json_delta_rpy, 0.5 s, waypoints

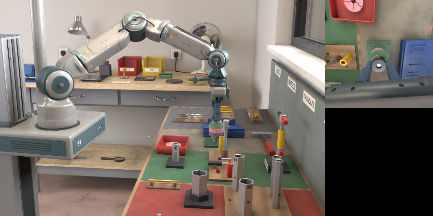R 639 192 118, 0 0 -100, -20 98 0, 35. Base. Camera 755 -1314 522, -21 95 -24, 98 22 0

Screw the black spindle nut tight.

{"arm": {"position": {"x": -0.1, "y": 0.2, "z": 0.1}, "rotation": {"roll": -0.1, "pitch": 0.5, "yaw": 6.7}, "grip": 0.46}, "base": {"forward": -0.3, "left": 0.0, "turn_left": 0.0}}
